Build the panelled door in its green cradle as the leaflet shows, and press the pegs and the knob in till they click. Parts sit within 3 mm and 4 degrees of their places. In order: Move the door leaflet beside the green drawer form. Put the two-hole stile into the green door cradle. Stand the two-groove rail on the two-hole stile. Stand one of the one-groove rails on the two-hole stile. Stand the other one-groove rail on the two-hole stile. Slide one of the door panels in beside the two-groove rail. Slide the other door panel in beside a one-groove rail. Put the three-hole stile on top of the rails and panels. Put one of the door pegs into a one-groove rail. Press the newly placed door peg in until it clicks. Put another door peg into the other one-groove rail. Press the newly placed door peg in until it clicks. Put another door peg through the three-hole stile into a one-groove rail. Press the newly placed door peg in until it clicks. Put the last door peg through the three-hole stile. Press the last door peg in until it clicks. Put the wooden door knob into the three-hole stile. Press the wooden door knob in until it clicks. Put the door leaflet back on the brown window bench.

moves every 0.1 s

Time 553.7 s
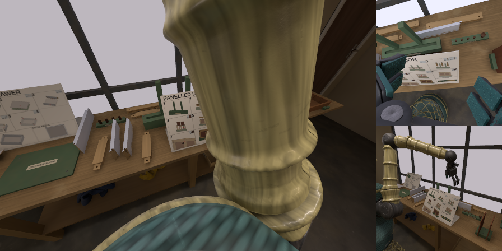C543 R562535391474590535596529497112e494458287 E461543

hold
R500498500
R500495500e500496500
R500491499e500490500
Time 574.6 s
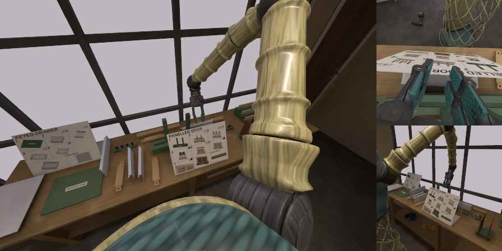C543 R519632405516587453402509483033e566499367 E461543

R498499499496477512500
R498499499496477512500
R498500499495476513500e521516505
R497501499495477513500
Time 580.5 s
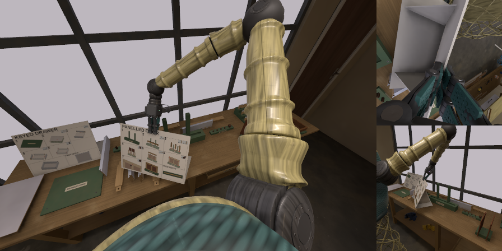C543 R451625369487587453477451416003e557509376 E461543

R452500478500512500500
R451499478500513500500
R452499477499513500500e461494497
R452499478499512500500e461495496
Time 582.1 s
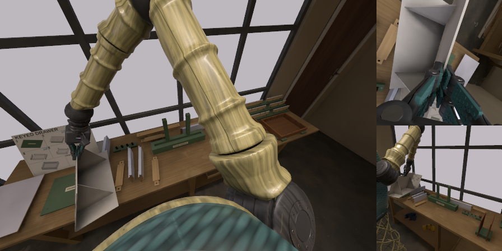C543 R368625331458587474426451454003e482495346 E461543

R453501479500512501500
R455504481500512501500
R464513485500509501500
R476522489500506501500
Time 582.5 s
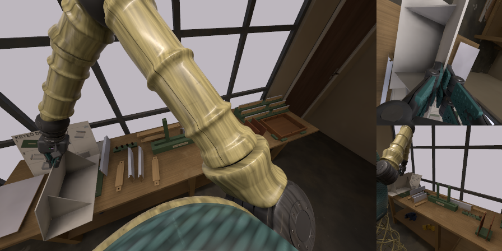C543 R350628323454587482420451467003e465496332 E461543

R489528495
R497530499
R500530501500500501500
R501528500
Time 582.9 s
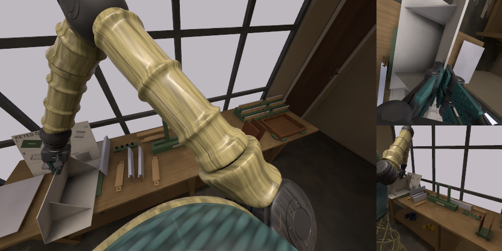C543 R347640322453587483419450469003e457505332 E461543

R501519499
R500510499
hold
R501501500
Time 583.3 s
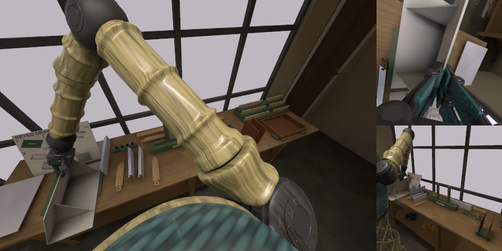C543 R347646322453586483419450469003e455509334 E461543

hold
hold
R500501499500500500524
hold
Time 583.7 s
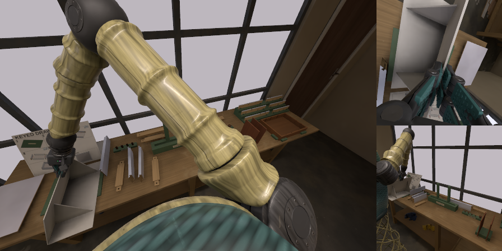C543 R347646322453586483419450469011e455509334 E461543

hold
R500500500
R504492502
R511479504
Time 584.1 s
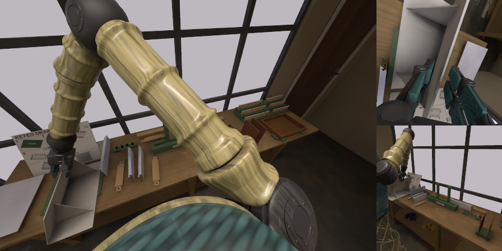C543 R347645322453587483419450469030e456508334 E461543

R520474514501498500500
R529478528503493501500
R533492540506487501500e537498535
R533507548508483501500
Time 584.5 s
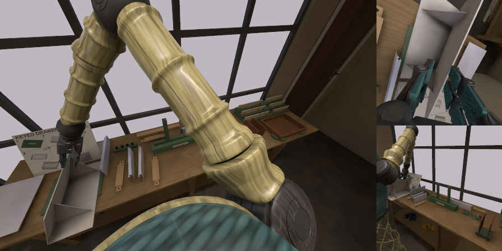C543 R358637333454587483424451458030e469502343 E461543

R532517551509480501505
R531520549509480501500
R530521548509481501508
R530523548509481501500
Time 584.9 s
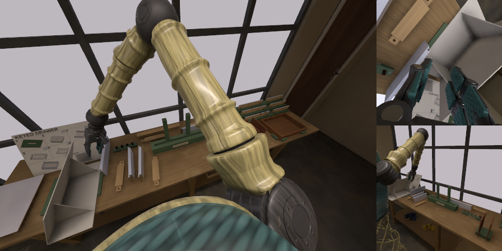C543 R372645355457589481441457432038e483511361 E461543

R530524549509481501504
R530525549509481501500
R529525548509482501503
R528525547509483502500
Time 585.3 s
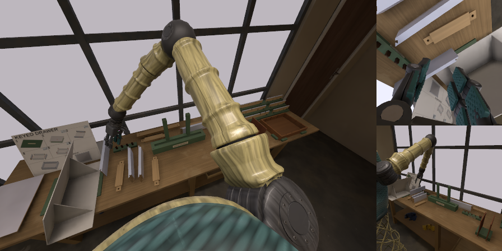C543 R385656376461590481464467413046e495523374 E461543

R529525548509483502503e531532526
R530526548509483501500e531533524
R529525548508483501503e528534521
R528526548508483501500e526534518
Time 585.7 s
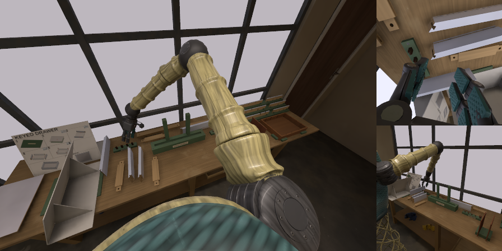C543 R398667397464592483489478403052e509538385 E461543

R528526547508484501503
R529525547508485501500
R529525548508485501504
R529525548508485502500
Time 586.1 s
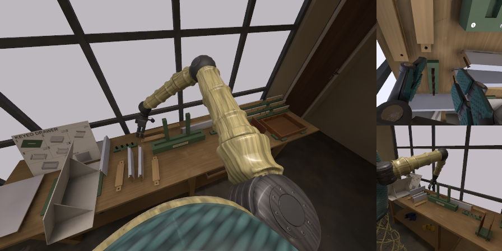C543 R411678419467593485514489402059e519553392 E461543

R529525548507486502500
R529524548507487501500
R530523547506490501500e517532505
R530522547504493501500e513533504
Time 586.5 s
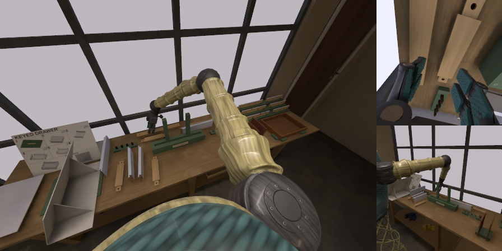C543 R424689440468594487533498406059e527568395 E461543

R528519544503496500500e510530502
R523514536
R515508523
R506504509
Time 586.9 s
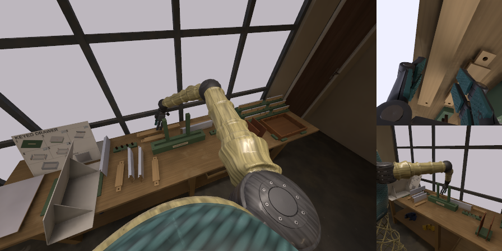C543 R434696455468594488536500407059e530579395 E461543

hold
hold
R499499499
hold
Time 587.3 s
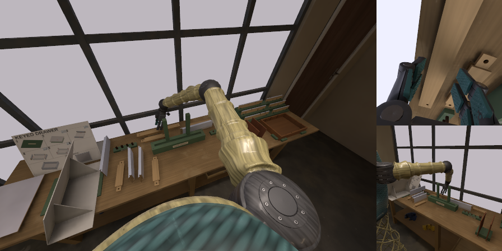C543 R434696456468594488536501407059e530579395 E461543

R499501499
R495512498
R491523498
R491523497
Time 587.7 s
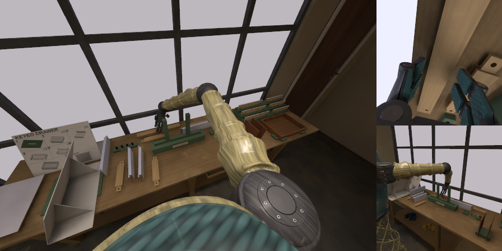C543 R432703456468594488536501407059e526583395 E461543

R495513498
R498504499
hold
hold
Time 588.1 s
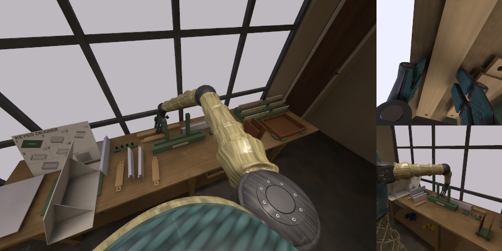C543 R431705456468594489536501407059e524586395 E461543

R500500499500500500460
R500500499500500500460
R500499499500500500460
R500499499500500500490
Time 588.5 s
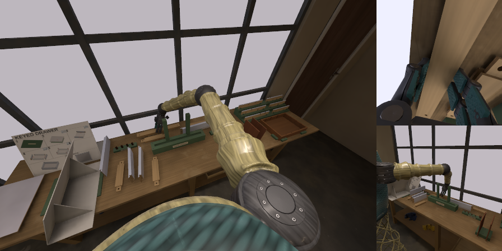C543 R431705455468594488536501407045e524586394 E461543

R499499500500500500490
R499499500500500500490
hold
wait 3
R500490499
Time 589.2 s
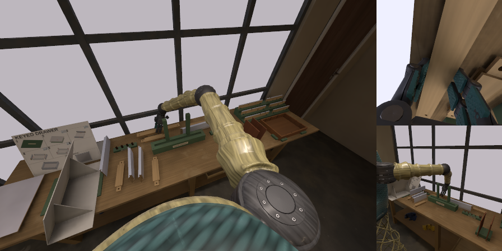C543 R431706455468594488536501407045e524586394 E461543

R500480499500501500500
R501466498500502500500
R502456495500504499500
R504448494501507499500e518456501
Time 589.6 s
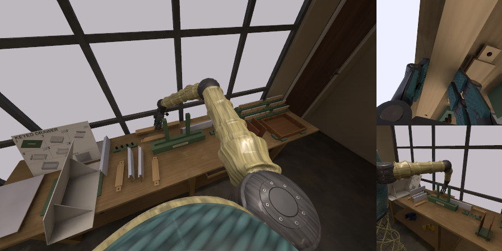C543 R431693454468594490533501405045e528575395 E461543

R505445491502510499500e522450498
R506444490502513499500
R507443491502516500500
R507443491502518500500
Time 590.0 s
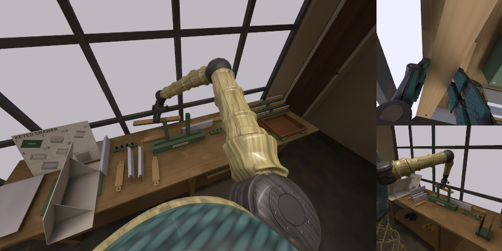C543 R434669451467594500513504401045e537551393 E461543

R508443490503520500500
R509445491503522501500
R509448491504523502500e498437475
R510452492504524502500e492438471
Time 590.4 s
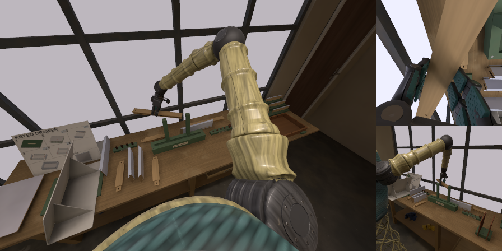C543 R438646447467593515481509402045e539524384 E461543

R510456493504524503500e483439467
R510461493504524504500
R510464493504524506500
R510468494504523507500
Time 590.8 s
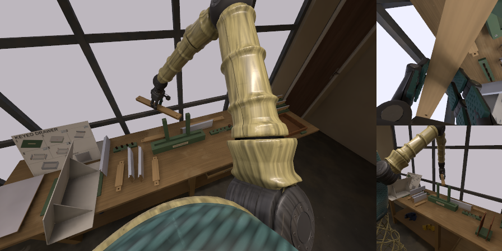C543 R443629444468589533446511417045e530498368 E461543

R510471495504523507500
R511475496504523508500
R511477495505522509500
R511479495505522510500
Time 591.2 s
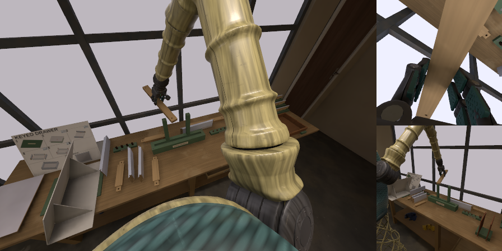C543 R448618442470582549420506441045e509482348 E461543

R511481495505522510500
R511484496505521511500
R511486496505520513500
R512489495506520514500
